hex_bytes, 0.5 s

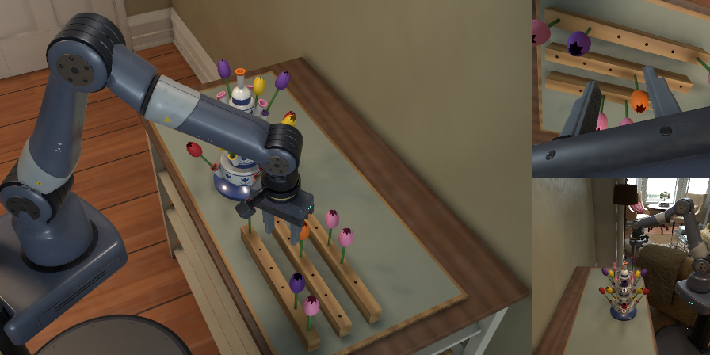R 30 834 696, 3 100 4, -85 1 53, 46. Base. Camera 1075, 0 70 71, 100 0 0

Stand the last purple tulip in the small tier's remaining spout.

965591B9E7BC888763945800800800
